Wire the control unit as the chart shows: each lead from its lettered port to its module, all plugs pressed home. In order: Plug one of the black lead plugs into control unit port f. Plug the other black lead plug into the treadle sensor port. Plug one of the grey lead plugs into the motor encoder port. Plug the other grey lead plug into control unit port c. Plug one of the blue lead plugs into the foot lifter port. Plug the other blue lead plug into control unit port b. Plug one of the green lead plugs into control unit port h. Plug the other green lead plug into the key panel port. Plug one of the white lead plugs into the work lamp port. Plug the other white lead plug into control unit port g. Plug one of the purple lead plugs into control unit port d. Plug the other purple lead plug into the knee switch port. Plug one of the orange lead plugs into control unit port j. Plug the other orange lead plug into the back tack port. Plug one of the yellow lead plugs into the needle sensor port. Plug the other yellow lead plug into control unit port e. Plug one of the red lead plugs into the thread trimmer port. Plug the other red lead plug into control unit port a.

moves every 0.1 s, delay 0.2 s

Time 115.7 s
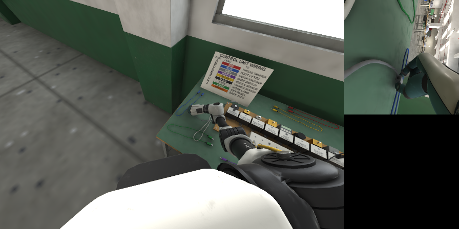C557 R535686380472565570407499463001t515536624i515561626m507544568r490540560l479540554e561614292 E488557

Rm500500497r499501498l500501498
hold
hold
Rt502520492m500501498r500501499l500501499
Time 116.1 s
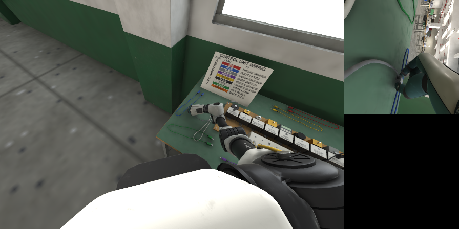C557 R535686380472565570407499463001t515536624i515561626m507544564r490541557l479541552e561614292 E488557

R500499499
R500498499
R501496499r500502499
R504491499500501500500t502517494i504480493
R508485499499503502500t501511497i502486496l500501500
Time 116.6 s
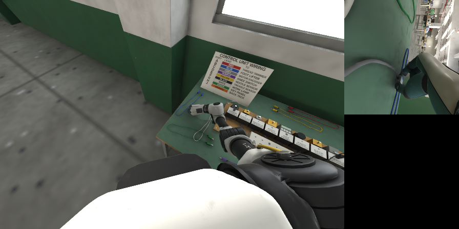C558 R535686380472566570407500464002t515536624i516561626m507545563r490543556l478541551e561614291 E488557

R517476497497506505500t501509497i501488496
R525471493494509508500
R531470489493511512500t502511497
R533472486492512514500t502514495i502486495
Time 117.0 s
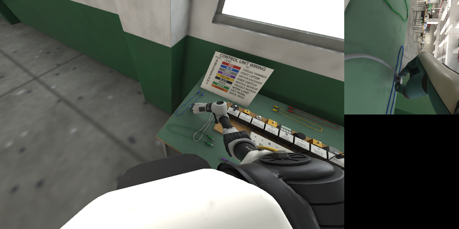C558 R543677378474568569404490473003t515534624i516560626m507545562r490544556l478542551e568616285 E488557

R534474485492512515500t502517495i502484495
R534475485491511515500t502519494i503482494
R534476484491511515500t503520492i504480492
R535476484492511515500t503522492i504477491
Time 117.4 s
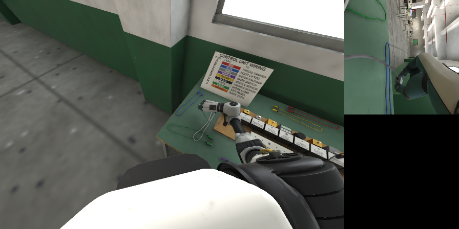C557 R555668373471570566405471489002t515535624i515561626m507545562r490544556l478542551e579615276 E488557

R536477483492511516500
R537476483492511516500t503521492
R537476484492510516500i504478491
R538476483492510516500
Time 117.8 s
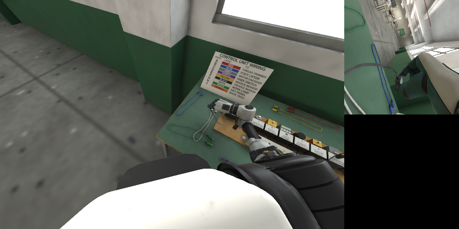C557 R569659367465570562413451507002t515536624i515560626m507545562r490544556l478542551e589611268 E488557

R539476482492511516500
R540476481492511515500
R541477480492511515500
R542479479492511515500
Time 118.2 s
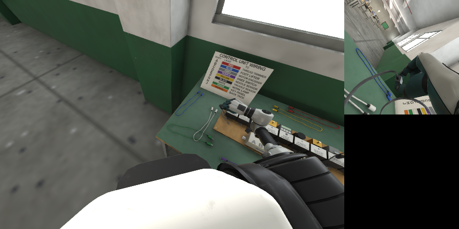C557 R585650359459569559428435525002t515535624i515560626m507545562r490544556l478542551e599605259 E488557

R541483478491512514500
R540486479490512513500
R537489480489512512500
R535492482489512511500
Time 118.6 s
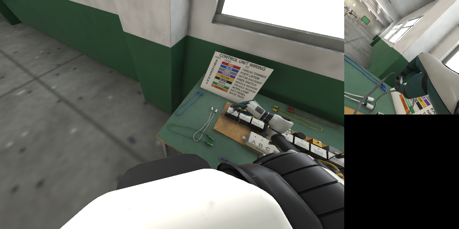C557 R603643350454568557450427546002t515535624i515560626m507545562r490544556l478542551e608595251 E488557

R532494483489513511500
R530495485488513512500
R527496486488512512500
R526497487488512512500t502519493i504480492
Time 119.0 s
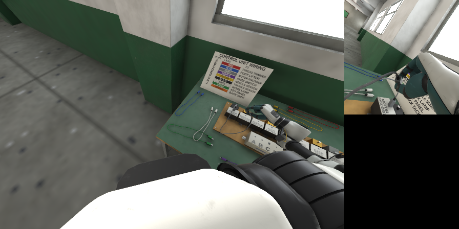C557 R617641343452569554472429565002t515535624i515560626m507545562r490544556l478542551e614585246 E488557

R524497488489512512500t502517494i503482493
R522498488489512512500t501510497i501488496
R522499488488512511500
R521500488488512511500
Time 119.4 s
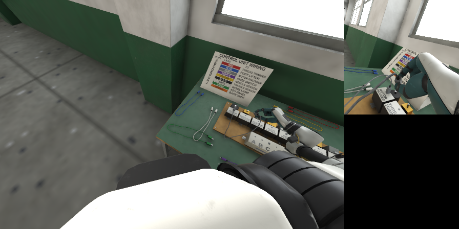C557 R626641339449569552492436577003t515535624i516561626m507545562r490544556l478542551e617578245 E488557

R520500488488512512500
R520502487489512512500
R520503485489512511500
R520505483488513510500
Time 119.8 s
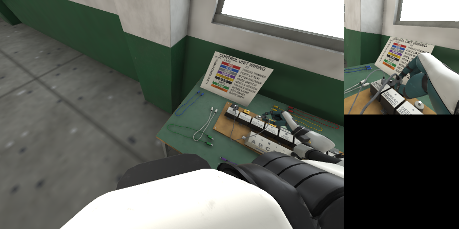C557 R635643334446568549516451586003t515535625i515560626m507545562r490544556l478542551e619572245 E488557

R520506481487513510500
R520508478487513510500
R522511473487513509500
R521513469487512508500
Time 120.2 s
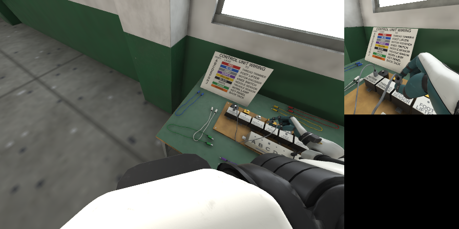C557 R645647326444568547537470588003t515535625i515560626m507545562r490544556l478542551e620568244 E488557

R520517463486511506500
R517520460485509504500
R511521462487507502500
R506518468489504500500
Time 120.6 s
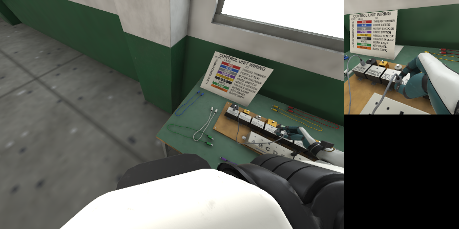C557 R654655312445572543553490584003t515535625i515560626m507545562r490544556l478542551e619570238 E488557

R501514475492502499500
R499509482494501499500
R497504490
R497499497498500500500
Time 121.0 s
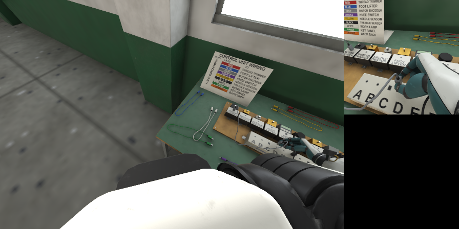C557 R657662301446576536557500582003t515535625i515560626m507545562r490544556l478542551e617574234 E488557

hold
hold
hold
hold
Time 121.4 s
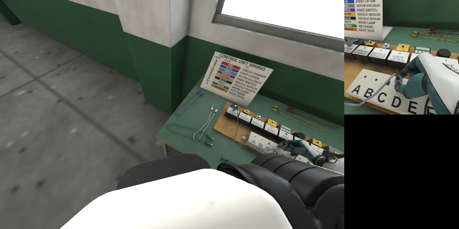C557 R657663300446577535557502582003t515535625i515560626m507545562r490544556l478542551e617575233 E488557

hold
hold
hold
hold
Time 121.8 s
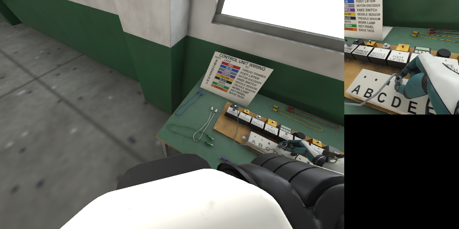C557 R657663300446577535557502582003t515535625i515560626m507545562r490544556l478542551e617575233 E488557

R492497504
R486498508499501501500
R482499511498501502500
R482499511498501503500
R485499510
R488499507499500501500
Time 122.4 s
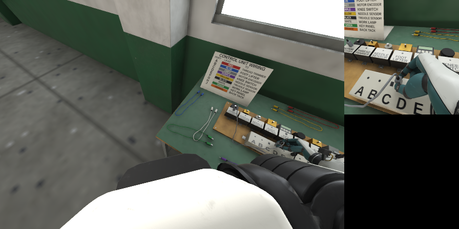C557 R652664304445576534557505582003t515535625i515560626m507545562r490544556l478542551e618571235 E488557

R492499504
R494498502
R496499501
R496499500
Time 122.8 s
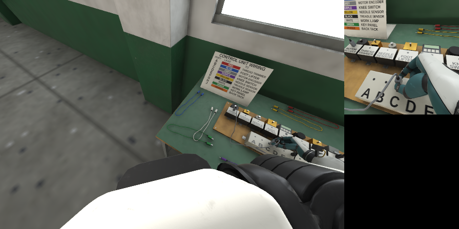C557 R649665306444576534557506582003t515535625i515560626m507545562r490544556l478542551e618571236 E488557

R497499500
R497498500
R497498500
R497498500
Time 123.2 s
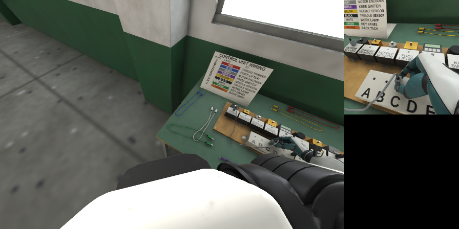C557 R649666306444576534557506582003t515535625i515560626m507545562r490544556l478542551e618573235 E488557

hold
hold
Rt501512496i502487496
Rt501511497i502488497
